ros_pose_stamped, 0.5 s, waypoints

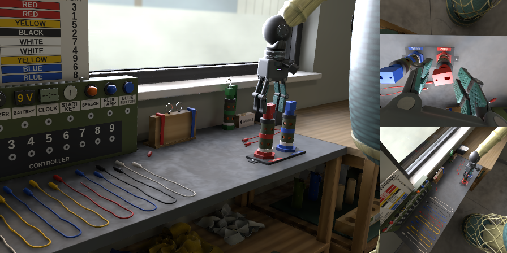R 533 -428 170, 0 1 -100, 46 89 1, 61. Base. Camera 5 784 423, 54 -80 -24, -82 -57 5
pose: {position: {x: 0.5331, y: -0.4275, z: 0.1704}, orientation: {x: -0.238, y: -0.971, z: -0.004, w: 0.000}}
gripper: {position: 0.0606}
base: {forward: 0.0000, left: 0.0000, turn_left: 0.000}

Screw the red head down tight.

pose: {position: {x: 0.5344, y: -0.4288, z: 0.1705}, orientation: {x: 0.004, y: -1.000, z: -0.004, w: 0.001}}
base: {forward: 0.0000, left: 0.0001, turn_left: 0.000}
